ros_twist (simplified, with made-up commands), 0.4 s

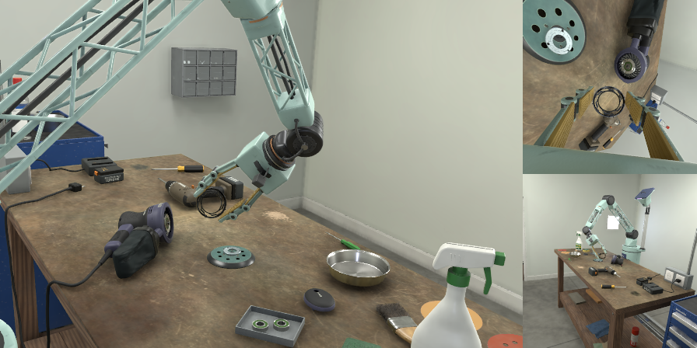R 708 397 106, -30 68 -67, -57 43 70, 81. Base. Camera 36 -756 579, 56 78 -28, 82 -57 5

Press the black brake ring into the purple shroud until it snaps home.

twist: {linear: {x: -0.063, y: -0.008, z: -0.013}, angular: {x: 0.35, y: -0.61, z: 1.28}}
gripper: {position: 0.075}
cmd_vel: {linear: {x: 0.000, y: 0.000}, angular: {z: 0.000}}
